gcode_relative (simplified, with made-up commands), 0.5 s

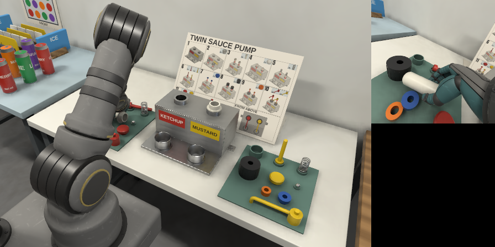R 461 280 35, -2 42 -91, 100 4 0, 28, tips 13 18 104, 20 59 105, 5 59 106. Base. Camera -136 -322 616, 70 38 -60, 49 -87 2

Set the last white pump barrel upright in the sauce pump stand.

G91 G1 X1.4 Y1.6 Z17.8 A-17.2 B-4.5 C5.4 S13.5
